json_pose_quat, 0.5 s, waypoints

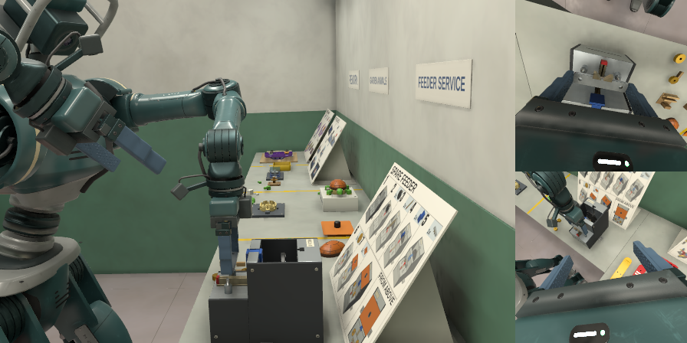R 343 -336 1161, 51 54 -67, 78 -63 8, 110. L 417 -87 938, 1 1 -100, -8 100 1, 95. Base. Camera 606 -964 1263, -15 97 -18, 99 14 -4
{"right": {"position": [0.343, -0.336, 1.161], "rotation": [0.139, -0.818, -0.410, -0.379], "gripper": 0.110}, "left": {"position": [0.417, -0.087, 0.938], "rotation": [0.004, -0.038, 0.999, 0.003], "gripper": 0.095}, "base": [0.000, 0.000, 0.000]}

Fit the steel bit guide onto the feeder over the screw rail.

{"left": {"position": [0.414, -0.085, 0.933], "rotation": [0.005, -0.039, 0.999, 0.003], "gripper": 0.085}}
